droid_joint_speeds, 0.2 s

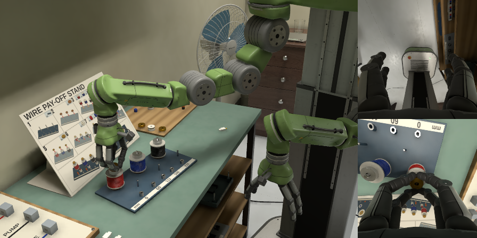R joints 21 35 41 31 50 -135 14, 620 -403 95, 1 0 -100, 96 26 1, 0, tips 19 -9 145, 18 6 146, -18 4 146, -18 -2 144. L joints -28 -39 87 60 127 139 -115, 388 34 31, 0 0 -100, 0 -100 0, 126, tips 18 74 147, 18 -74 147, -18 -74 147, -18 74 147. Torso joints 632. Base. Camera 1205 431 748, -65 -61 -45, -67 74 -3

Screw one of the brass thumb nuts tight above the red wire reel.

[-0.01, -0.07, 0.34, -0.40, -0.18, 0.23, 1.75, 1.00, 0.000, 0.000, 0.000, 0.000, 0.000, 0.000, 0.000, 0.000, 0.000, 0.000, 0.000, 0.000, 0.01, 0.00, 0.00, 0.00, 0.00, 0.00, -0.01, 0.00, 0.000, 0.000, 0.000, 0.000, 0.000, 0.000, 0.000, 0.000, 0.000, 0.000, 0.000, 0.000, -0.001, 0.000, -0.001, 0.00]
